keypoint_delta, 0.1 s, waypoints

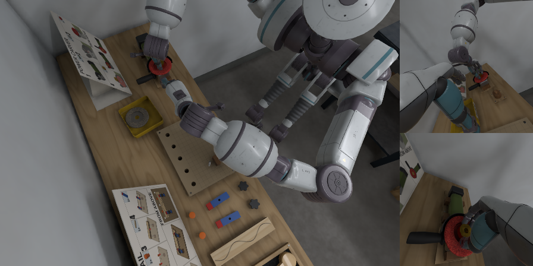R -187 892 759, 0 100 2, -6 -2 100, 32, tips 19 28 153, 34 81 154, 8 80 154. L -80 765 467, -17 93 31, 52 35 -78, 119, tips 21 14 151, 30 -130 153, 6 -130 154. Base. Camera 1868, 1 92 39, 100 -1 0

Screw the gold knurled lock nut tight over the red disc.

R495499501474501526538501470t506529492i498484495m500488495 L500500501500499499500500500t501500500i499499499m500500500 B500499500
